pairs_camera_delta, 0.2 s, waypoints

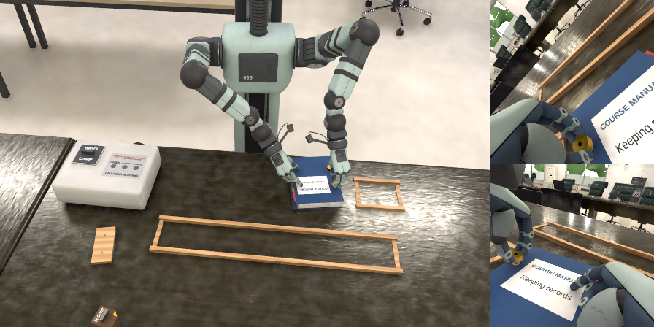R 184 44 1549, 65 52 56, 6 70 -71, 41, tips 14 2 104, 12 76 105, 5 37 62, -8 34 56. L 301 59 1514, 1 71 70, -23 -68 69, 16, tips 13 -24 104, 20 -52 105, 6 -53 105, -9 -36 46. Base. Camera 1170, 0 -71 -71

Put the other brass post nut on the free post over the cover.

R: position x=-1 y=+7 z=+9 rotation rx=+0.5 ry=-0.8 rz=+0.5 grip=-15 thumb thumb_x=-10 thumb_y=+4 thumb_z=-1 index index_x=-2 index_y=-1 index_z=+0 middle middle_x=-1 middle_y=+0 middle_z=+0 ring ring_x=+0 ring_y=-1 ring_z=+0 | L: position x=+1 y=+3 z=+1 rotation rx=+0.1 ry=+0.0 rz=+0.0 grip=-15 thumb thumb_x=+1 thumb_y=-14 thumb_z=-4 index index_x=-1 index_y=+5 index_z=-1 middle middle_x=-1 middle_y=+7 middle_z=-3 ring ring_x=+0 ring_y=+0 ring_z=+0 | base forward=+0 left=+0 turn_left=+0.0
